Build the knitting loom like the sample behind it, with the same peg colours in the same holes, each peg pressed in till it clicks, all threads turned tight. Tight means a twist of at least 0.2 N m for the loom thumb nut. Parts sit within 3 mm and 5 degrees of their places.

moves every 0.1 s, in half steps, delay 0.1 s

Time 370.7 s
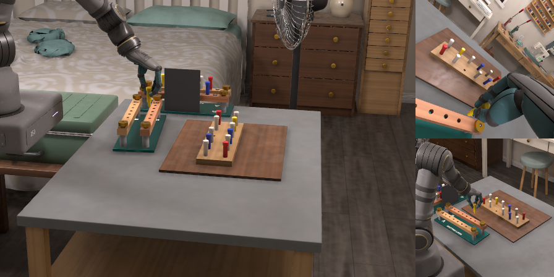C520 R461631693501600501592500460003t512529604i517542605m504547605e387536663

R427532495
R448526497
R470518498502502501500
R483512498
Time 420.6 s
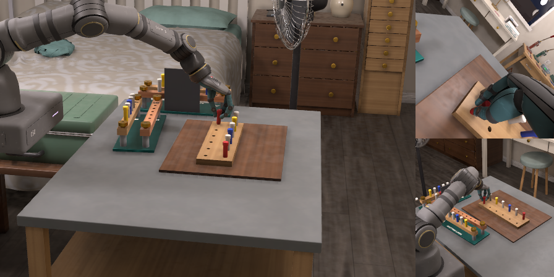C520 R510652719499600500599501486003t513532605i518546606m503550605e428576672

R460436505m500496498e478448480
R425446512500498500500e468432475
R395460518500496500500e459424475
R373472522500494500500t501509497i499494497e451420482
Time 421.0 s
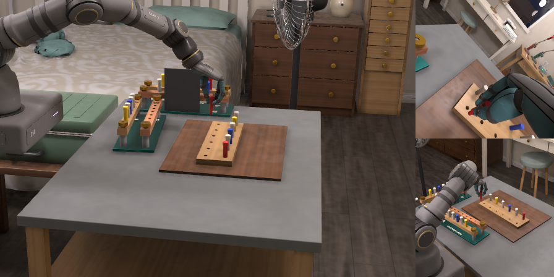C520 R502642720500600500599500487003t513532605i518545606m503550605e425568669

R362482522499494502500i499493497m501496498e445424489
R359484524499494502500t501510496e445428495
R360486522499494502500e442434500
R359486524499494502500e442440505
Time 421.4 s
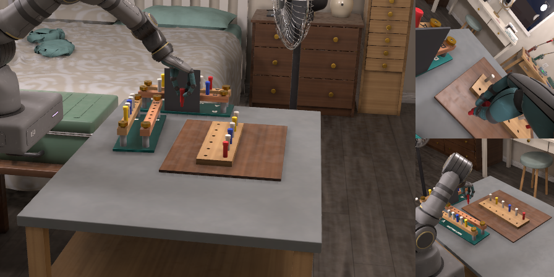C520 R480639724500600500600500490003t513532604i518545605m503550605e416555667

R362488523499494502500e442446509
R376490521e446454509
R394492517499496502500e454464511
R420498514
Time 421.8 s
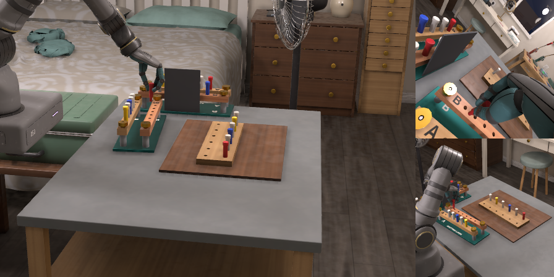C520 R459637728500600500600500493003t513532604i518545605m504550605e407546668

R442502509
R463506507
R481506502
R491504500
